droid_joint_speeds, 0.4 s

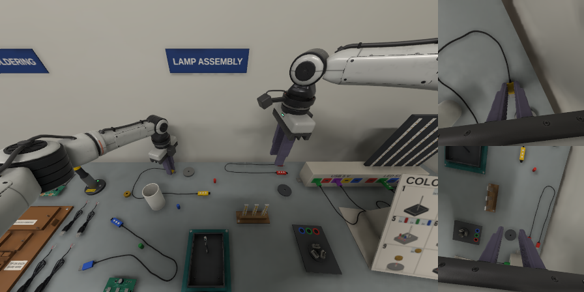R joints 117 36 -114 94 111 -82 140, 484 -186 226, 0 0 -100, 100 4 0, 36. L joints 79 23 -97 51 87 -75 -80, 603 231 12, 1 3 -100, 95 -32 0, 15. Torso joints 384. Base. Head 0 41. Camera 154 0 561, 75 0 -66, 0 -100 0

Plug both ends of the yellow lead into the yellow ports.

[-0.09, -0.28, 0.07, -0.08, 0.01, 0.05, 0.20, 0.72, 0.19, 0.16, 0.12, 0.21, 0.06, -0.24, 0.01, 1.00, 0.000, 0.000, 0.000, 0.000, 0.00, 0.00]
